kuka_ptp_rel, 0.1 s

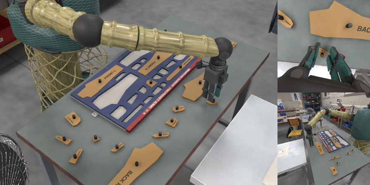R joints 109 21 61 70 -65 -76 -125, 923 -91 38, 0 0 -100, 23 97 0, 32. Torso joints 490. Base. Camera 1214 -1047 996, -40 58 -71, 83 56 -1

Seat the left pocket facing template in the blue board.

PTP_REL {A1 -0.26, A2 -0.07, A3 -0.19, A4 -0.05, A5 -0.05, A6 0.34, A7 -0.02}
